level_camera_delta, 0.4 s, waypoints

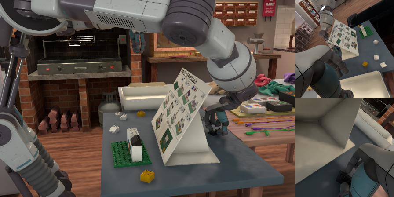R 285 438 1053, 0 100 1, -45 0 89, 16, tips 24 32 133, 25 84 135, 9 54 93. L -64 117 1541, 0 100 1, -43 -1 90, 46, tips 21 -25 153, 33 -91 155, 9 -91 154. Base. Camera 1224, 0 26 97, 100 2 0

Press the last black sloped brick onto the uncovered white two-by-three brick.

R499499501500500500497t501499499i500496500m500499499 L499500500500500500499t500500500m500500500
